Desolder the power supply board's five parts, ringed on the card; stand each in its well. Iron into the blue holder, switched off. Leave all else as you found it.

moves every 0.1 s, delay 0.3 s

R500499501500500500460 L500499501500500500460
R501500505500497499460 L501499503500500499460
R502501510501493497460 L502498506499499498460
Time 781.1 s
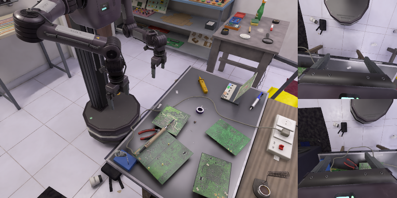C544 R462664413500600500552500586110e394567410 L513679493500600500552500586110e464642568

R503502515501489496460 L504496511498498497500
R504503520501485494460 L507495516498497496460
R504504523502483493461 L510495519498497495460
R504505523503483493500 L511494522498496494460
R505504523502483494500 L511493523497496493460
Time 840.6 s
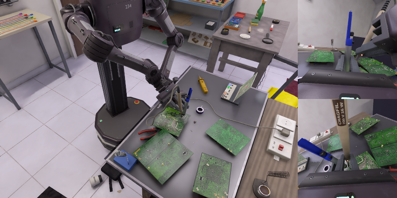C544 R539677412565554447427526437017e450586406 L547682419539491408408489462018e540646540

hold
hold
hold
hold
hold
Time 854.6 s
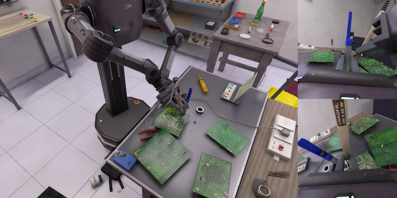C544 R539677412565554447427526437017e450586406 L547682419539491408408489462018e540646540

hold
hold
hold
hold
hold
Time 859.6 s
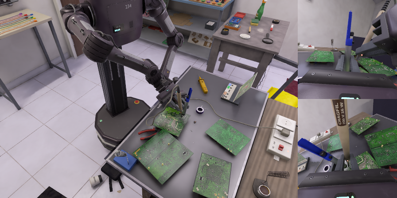C544 R539677412565554447427526437017e450586406 L547682419539491408408489462018e540646540

hold
hold
hold
hold
hold
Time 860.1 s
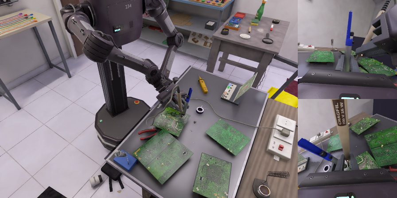C544 R539677412565554447427526437017e450586406 L547682419539491408408489462018e540646540

hold
hold
hold
hold
hold
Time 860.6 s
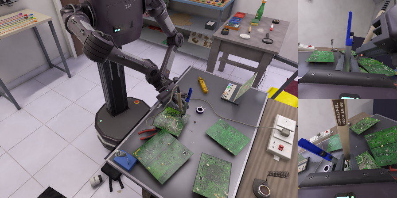C544 R539677412565554447427526437017e450586406 L547682419539491408408489462018e540646540

hold
hold
hold
hold
hold
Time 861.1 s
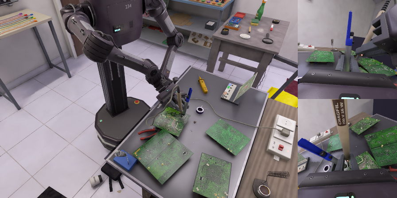C544 R539677412565554447427526437017e450586406 L547682419539491408408489462018e540646540

hold
hold
hold
hold
hold
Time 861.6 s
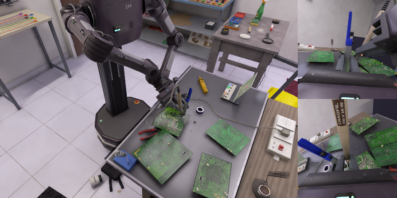C544 R539677412565554447427526437017e450586406 L547682419539491408408489462018e540646540

hold
hold
hold
hold
hold
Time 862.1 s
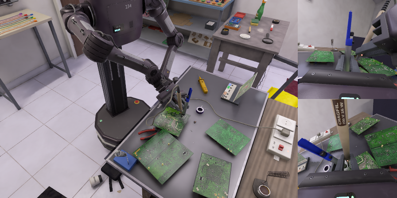C544 R539677412565554447427526437017e450586406 L547682419539491408408489462018e540646540

hold
hold
hold
hold
hold
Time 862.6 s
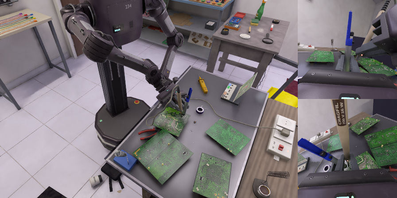C544 R539677412565554447427526437017e450586406 L547682419539491408408489462018e540646540

hold
hold
hold
hold
hold
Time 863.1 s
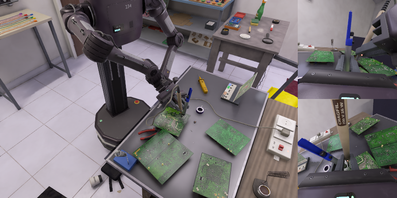C544 R539677412565554447427526437017e450586406 L547682419539491408408489462018e540646540

hold
hold
hold
hold
hold
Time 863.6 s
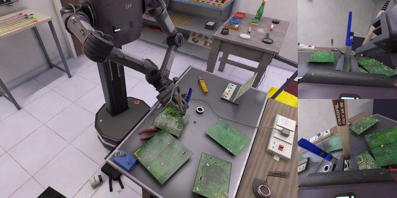C544 R539677412565554447427526437017e450586406 L547682419539491408408489462018e540646540

hold
hold
hold
hold
hold
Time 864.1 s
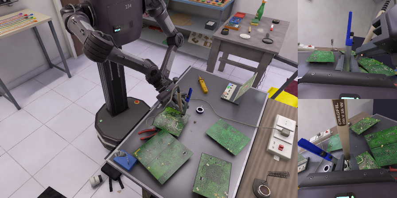C544 R539677412565554447427526437017e450586406 L547682419539491408408489462018e540646540

hold
hold
hold
hold
hold
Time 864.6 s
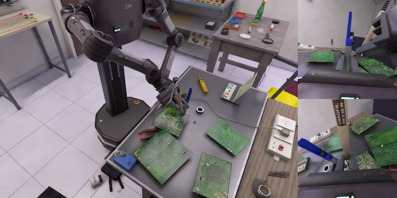C544 R539677412565554447427526437017e450586406 L547682419539491408408489462018e540646540

hold
hold
hold
hold
hold
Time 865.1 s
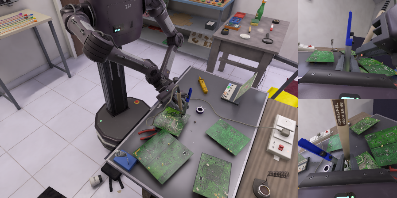C544 R539677412565554447427526437017e450586406 L547682419539491408408489462018e540646540

hold
hold
hold
hold
hold
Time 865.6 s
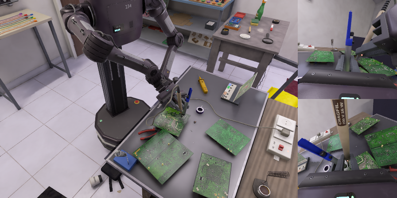C544 R539677412565554447427526437017e450586406 L547682419539491408408489462018e540646540

hold
hold
hold
hold
hold
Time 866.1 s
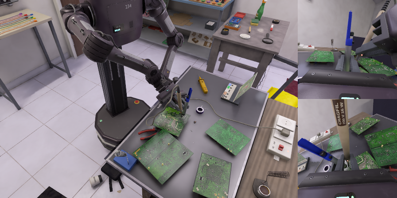C544 R539677412565554447427526437017e450586406 L547682419539491408408489462018e540646540

hold
hold
hold
hold
hold
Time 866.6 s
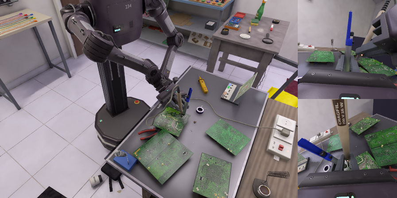C544 R539677412565554447427526437017e450586406 L547682419539491408408489462018e540646540

hold
hold
hold
hold
hold
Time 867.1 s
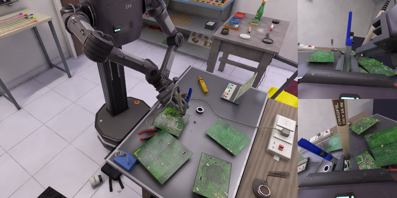C544 R539677412565554447427526437017e450586406 L547682419539491408408489462018e540646540

hold
hold
hold
hold
hold
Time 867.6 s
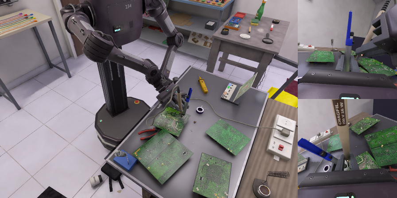C544 R539677412565554447427526437017e450586406 L547682419539491408408489462018e540646540

hold
hold
hold
hold
hold
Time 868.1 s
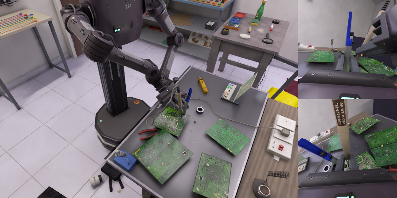C544 R539677412565554447427526437017e450586406 L547682419539491408408489462018e540646540

hold
hold
hold
hold
hold
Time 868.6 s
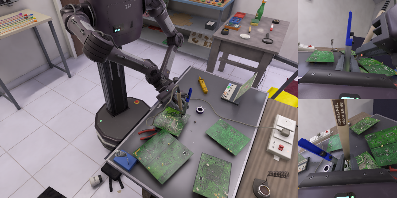C544 R539677412565554447427526437017e450586406 L547682419539491408408489462018e540646540

hold
hold
hold
hold
hold
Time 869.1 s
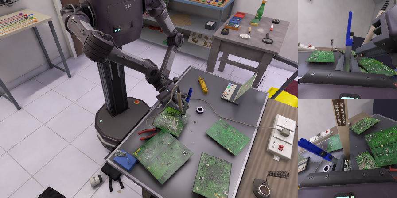C544 R539677412565554447427526437017e450586406 L547682419539491408408489462018e540646540

hold
hold
hold
hold
hold
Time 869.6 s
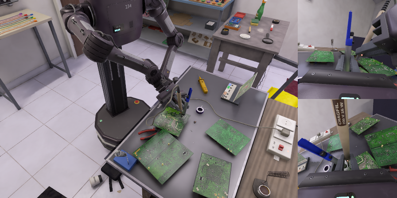C544 R539677412565554447427526437017e450586406 L547682419539491408408489462018e540646540

hold
hold
hold
hold
hold
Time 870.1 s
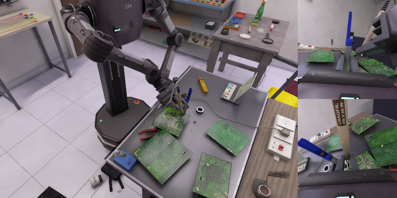C544 R539677412565554447427526437017e450586406 L547682419539491408408489462018e540646540

hold
hold
hold
hold
hold
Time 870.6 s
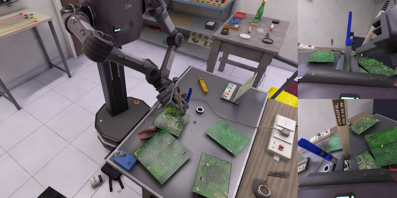C544 R539677412565554447427526437017e450586406 L547682419539491408408489462018e540646540

hold
hold
hold
hold
hold
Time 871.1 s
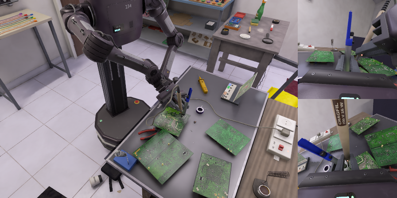C544 R539677412565554447427526437017e450586406 L547682419539491408408489462018e540646540

hold
hold
hold
hold
hold
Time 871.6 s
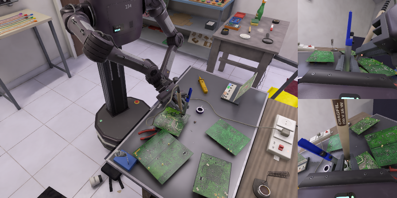C544 R539677412565554447427526437017e450586406 L547682419539491408408489462018e540646540

hold
hold
hold
hold
hold
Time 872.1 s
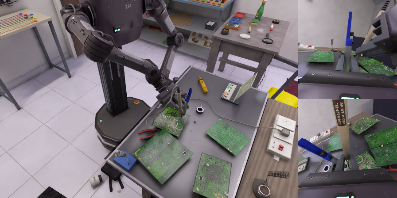C544 R539677412565554447427526437017e450586406 L547682419539491408408489462018e540646540

hold
hold
hold
hold
hold
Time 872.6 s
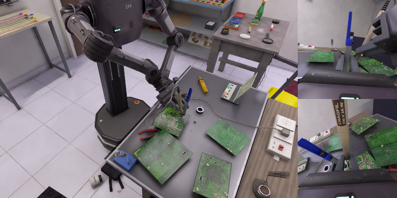C544 R539677412565554447427526437017e450586406 L547682419539491408408489462018e540646540

hold
hold
hold
hold
hold
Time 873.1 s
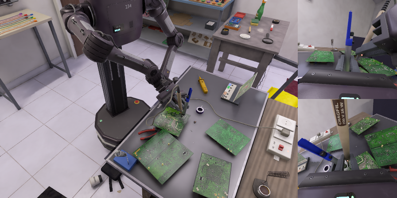C544 R539677412565554447427526437017e450586406 L547682419539491408408489462018e540646540

hold
hold
hold
hold
hold
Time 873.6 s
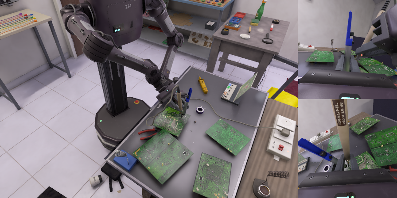C544 R539677412565554447427526437017e450586406 L547682419539491408408489462018e540646540

hold
hold
hold
hold
hold
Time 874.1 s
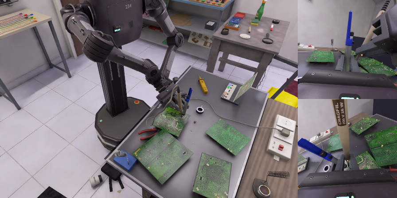C544 R539677412565554447427526437017e450586406 L547682419539491408408489462018e540646540

hold
hold
hold
hold
hold
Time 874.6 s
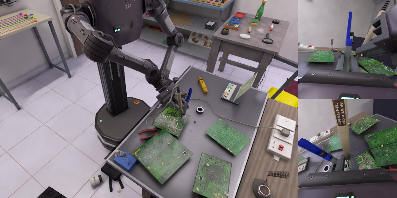C544 R539677412565554447427526437017e450586406 L547682419539491408408489462018e540646540

hold
hold
hold
hold
hold
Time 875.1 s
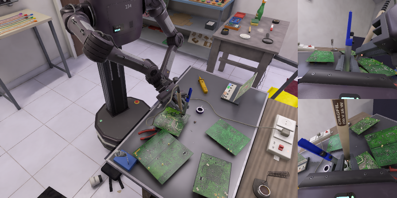C544 R539677412565554447427526437017e450586406 L547682419539491408408489462018e540646540

hold
hold
hold
hold
hold
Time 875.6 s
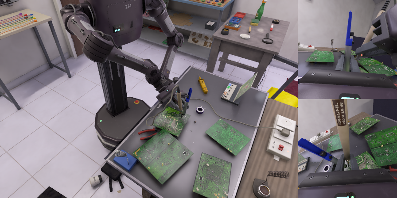C544 R539677412565554447427526437017e450586406 L547682419539491408408489462018e540646540

hold
hold
hold
hold
hold
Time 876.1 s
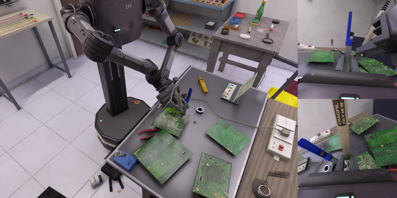C544 R539677412565554447427526437017e450586406 L547682419539491408408489462018e540646540

hold
hold
hold
hold
hold
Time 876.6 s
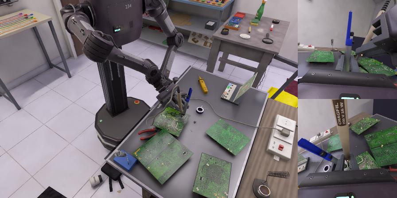C544 R539677412565554447427526437017e450586406 L547682419539491408408489462018e540646540

hold
hold
hold
hold
hold
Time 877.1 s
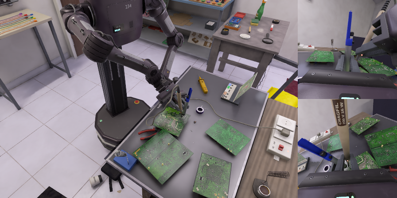C544 R539677412565554447427526437017e450586406 L547682419539491408408489462018e540646540

hold
hold
hold
hold
hold
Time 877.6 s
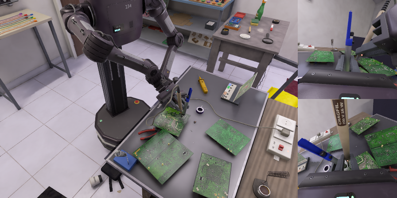C544 R539677412565554447427526437017e450586406 L547682419539491408408489462018e540646540

hold
hold
hold
hold
hold
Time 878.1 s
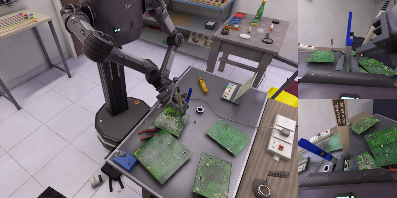C544 R539677412565554447427526437017e450586406 L547682419539491408408489462018e540646540

hold
hold
hold
hold
hold
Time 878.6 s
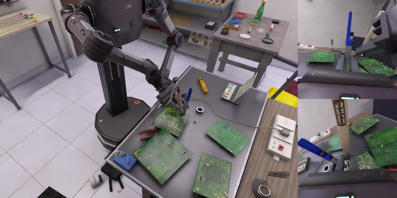C544 R539677412565554447427526437017e450586406 L547682419539491408408489462018e540646540

hold
hold
hold
hold
hold
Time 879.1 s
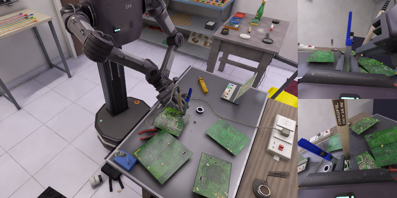C544 R539677412565554447427526437017e450586406 L547682419539491408408489462018e540646540

hold
hold
hold
hold
hold
